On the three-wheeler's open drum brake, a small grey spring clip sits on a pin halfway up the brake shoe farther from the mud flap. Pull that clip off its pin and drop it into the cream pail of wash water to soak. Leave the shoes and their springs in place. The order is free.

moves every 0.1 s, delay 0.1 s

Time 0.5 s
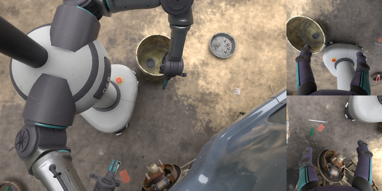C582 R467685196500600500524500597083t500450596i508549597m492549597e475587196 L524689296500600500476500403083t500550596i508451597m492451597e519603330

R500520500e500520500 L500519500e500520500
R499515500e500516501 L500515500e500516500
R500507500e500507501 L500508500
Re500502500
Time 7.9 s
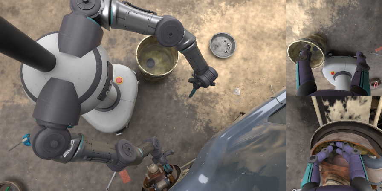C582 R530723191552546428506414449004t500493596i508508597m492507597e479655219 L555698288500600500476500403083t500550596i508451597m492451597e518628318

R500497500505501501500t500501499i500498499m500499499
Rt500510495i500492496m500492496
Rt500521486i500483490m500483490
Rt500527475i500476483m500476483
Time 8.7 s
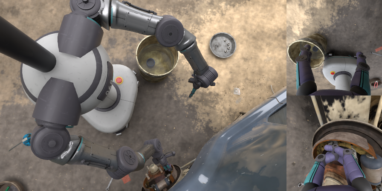C582 R530722191550552431506418443000t500515584i508489588m492489588e480652215 L555698288500600500476500403083t500550596i508451597m492451597e518628318

R499500500495493501500t500483512i500510505m500510505
hold
R500500500499498500500t500486509i500507502m500507502
hold
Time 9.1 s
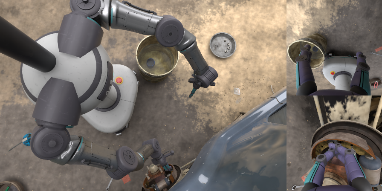C582 R530722191553550432510416447000t500508591i508496594m492496594e479652214 L555698288500600500476500403083t500550596i508451597m492451597e518628318

hold
hold
hold
hold
hold
hold
hold
hold
Rt500491504i500505502m500505502
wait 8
Rm500505503
hold
Rt500491504
Rm500505502
Ri500505503
hold
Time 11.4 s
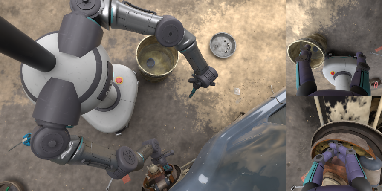C582 R530722191554550432511416447000t500506592i508497594m492497594e479652215 L555698288500600500476500403083t500550596i508451597m492451597e518628318

hold
hold
hold
Ri500506502
Rt500491504m500506503
hold
hold
hold
Ri500506503
hold
hold
hold
hold
hold
hold
hold
hold
Rm500506503
Rt500491504
Ri500506503
hold
hold
hold
hold
hold
hold
hold
hold
Rt500491503
hold
Rt500492503
Ri500506503m500506503
Rt500494503i500506503m500506503
hold
hold
Rt500493503
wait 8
Rt500493503
hold
hold
hold
hold
hold
hold
Rt500493502
Rt500490503i500510504m500510504
Rt500486503i500514504m500514504
Rt500484503i500517504m500517504
hold
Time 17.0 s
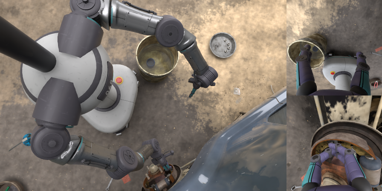C582 R530722191554550432511416447000t500502590i508495594m492495594e479652215 L555698288500600500476500403083t500550596i508451597m492451597e518628318

Ri500516505m500516505
Rt500494502
Ri500502500m500502500
Rt500500502
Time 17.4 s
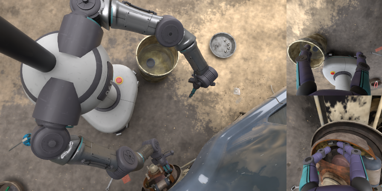C582 R530722191554550432511416447013t500487594i508511598m492511598e479652215 L555698288500600500476500403083t500550596i508451597m492451597e518628318

Rt500501501i500499499m500499499
Rt500502501
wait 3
Ri500497500m500497500
Rt500503501i500495500m500495500
Ri500494500m500495500
Rt500504501i500494500m500494500
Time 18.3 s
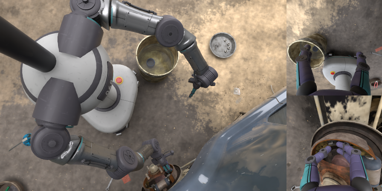C582 R530722191554550432511416447008t500489596i508509597m492509597e479652215 L555698288500600500476500403083t500550596i508451597m492451597e518628318

Rt500505500i500494500m500494500
Rt500506500
Rt500503499i500497499m500498499
Rt500512494i500490495m500490495
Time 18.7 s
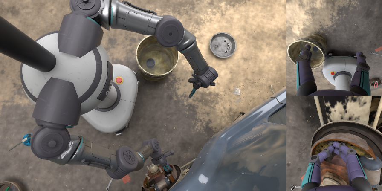C582 R530722191554550432511416447000t500494596i508502597m492502597e479652215 L555698288500600500476500403083t500550596i508451597m492451597e518628318

Rt500520486i500483490m500483490
Rt500528475i500476482m500476482
Rt500520484i500484488m500483488
Rt500505497i500490494m500495498
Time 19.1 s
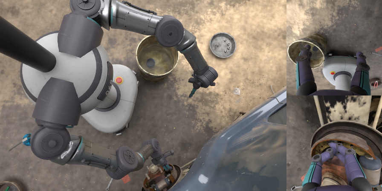C582 R530722191554550432511416447000t500502593i508497595m492496594e479652214 L555698288500600500476500403083t500550596i508451597m492451597e518628318

Rt500489509i500504502m500509506
Rt500484511i500510506m500513507
Rt500485511i500509504m500512505
Ri500507503
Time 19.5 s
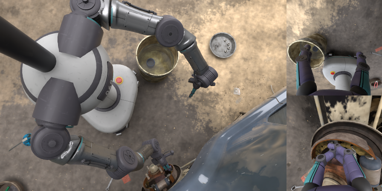C582 R530722191554550432511416447000t500511587i508494593m492492592e479652215 L555698288500600500476500403083t500550596i508451597m492451597e518628318

Ri500506502
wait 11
Ri500505502
Rt500491504
hold
hold
hold
hold
hold
hold
hold
hold
hold
Rt500491504
Ri500505503m500506503
hold
hold
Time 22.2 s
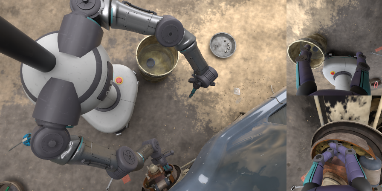C582 R530722191554550432511416447000t500505592i508497595m492497594e479652215 L555698288500600500476500403083t500550596i508451597m492451597e518628318

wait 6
Ri500506503
hold
hold
hold
hold
Rm500506503
Rt500492503
R499499503497500500500t500491503i500508503m500507503
R497499507493499500500t500486503i500513503m500513503
R497499511490497500500t500481504i500519503m500518503
R497498514488496500500t500479504i500520503m500520503
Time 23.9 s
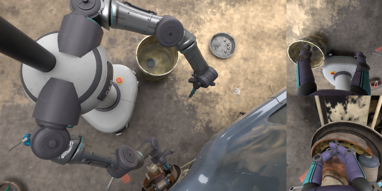C582 R529722192554546430511413451000t500504591i508497595m492497594e479653216 L555698288500600500476500403083t500550596i508451597m492451597e518628318

R498499513490497500500
R499500508493498500500
R499500504t500496501m500504500
R500499502499500500500i500501500m500501500
